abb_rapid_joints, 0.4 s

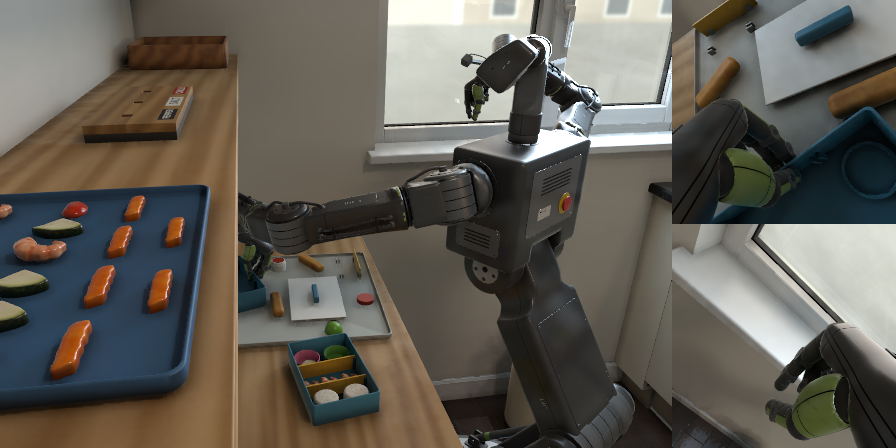R joints 121 71 -75 121 85 -111 69, 379 -333 375, 0 1 -100, 90 -43 0, 2, tips 15 35 124, 16 59 126, 7 44 74, -10 41 66, -21 39 59. L joints 71 50 -73 59 102 -91 -101, 508 381 41, 6 22 -97, 31 92 23, 0, tips 16 -41 124, 21 -54 125, 5 -53 124, -12 -52 121, -28 -51 109. Torso joints 451. Base. Camera -577 1082 740, 68 -62 -40, -67 -74 0
T_ROB_R: MoveAbsJ [120.7,71.2,-75.3,121.4,85.1,-111.2,68.8], vmax, fine, tool0;
T_ROB_R: g_MoveTo 1.9;
T_ROB_R: Set_thumb [15.1,34.5,124.3];
T_ROB_R: Set_index [15.6,59.3,125.5];
T_ROB_R: Set_middle [6.7,43.5,73.8];
T_ROB_R: Set_ring [-9.8,40.6,66.4];
T_ROB_R: Set_little [-21.4,38.7,59.3];
T_ROB_L: MoveAbsJ [71.1,49.9,-73.4,59.1,101.6,-90.6,-101.5], vmax, fine, tool0;
T_ROB_L: g_MoveTo 0.0;
T_ROB_L: Set_thumb [15.9,-40.9,124.2];
T_ROB_L: Set_index [21.5,-53.5,125.5];
T_ROB_L: Set_middle [4.9,-53.3,124.4];
T_ROB_L: Set_ring [-12.0,-51.6,120.9];
T_ROB_L: Set_little [-27.7,-50.6,108.9];
Set_torso [450.7];
Set_base [0.0,0.0,0.0];

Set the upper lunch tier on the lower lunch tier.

T_ROB_R: MoveAbsJ [120.6,71.4,-75.3,121.6,85.1,-111.1,68.9], vmax, fine, tool0;
T_ROB_R: g_MoveTo 2.0;
T_ROB_R: Set_thumb [15.2,34.0,124.5];
T_ROB_R: Set_index [15.5,59.2,125.5];
T_ROB_R: Set_middle [6.7,43.5,73.9];
T_ROB_R: Set_ring [-9.8,40.6,66.5];
T_ROB_R: Set_little [-21.2,38.7,59.3];
T_ROB_L: MoveAbsJ [73.4,50.9,-73.5,60.9,102.1,-92.4,-99.7], vmax, fine, tool0;
T_ROB_L: Set_thumb [20.1,-72.7,107.1];
T_ROB_L: Set_index [19.3,-34.7,116.6];
T_ROB_L: Set_middle [5.0,-46.0,120.7];
T_ROB_L: Set_ring [-11.5,-49.1,119.9];
T_ROB_L: Set_little [-27.6,-50.6,108.9];
Set_base [0.1,0.0,0.0];
